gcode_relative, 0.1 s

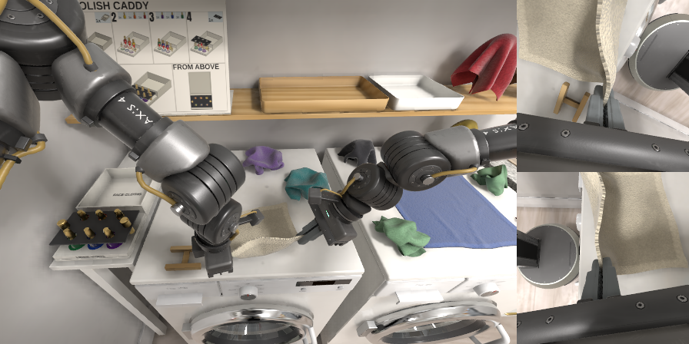R 419 -127 89, 2 54 -84, 97 20 15, 3. L 378 73 80, 13 7 -99, -97 -20 -14, 3. Base. Head -3 41. Camera 134 -4 558, 75 -4 -66, -5 -100 0

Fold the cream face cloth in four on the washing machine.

T1 G91 G1 X3.2 Y0.5 Z-0.1 A-0.2 B0.8 C0.0 S0.0
T2 G91 G1 X3.2 Y0.9 Z-0.2 A0.0 B0.8 C0.0 S0.9
